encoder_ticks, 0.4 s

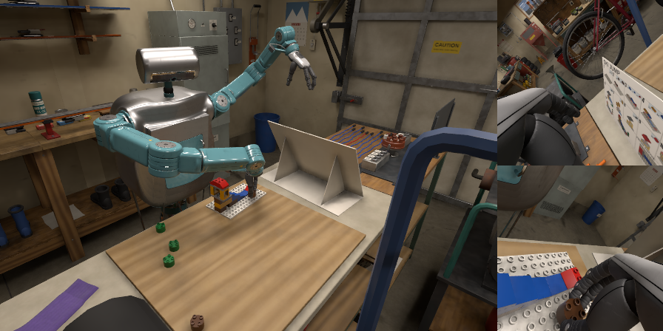R joints 96 1 -99 73 124 -60 -64, 410 112 59, 0 0 -100, -57 82 0, 24, tips 15 26 124, 24 65 125, 7 64 125. L joints 40 108 12 99 109 -94 12, 347 478 407, 0 0 -100, -100 0 0, 96, tips 15 12 123, 21 -106 124, 4 -106 125. Torso joints 294. Base. Camera 1058 -605 657, -61 65 -45, 73 68 1
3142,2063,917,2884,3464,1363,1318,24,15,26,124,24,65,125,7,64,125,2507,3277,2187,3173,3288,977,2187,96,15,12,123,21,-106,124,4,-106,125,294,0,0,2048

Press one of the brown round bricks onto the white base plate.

3129,2056,915,2869,3462,1359,1311,9,17,51,116,22,53,121,6,52,120,2507,3277,2187,3173,3288,977,2188,96,15,12,123,21,-106,124,4,-106,125,294,0,0,2048
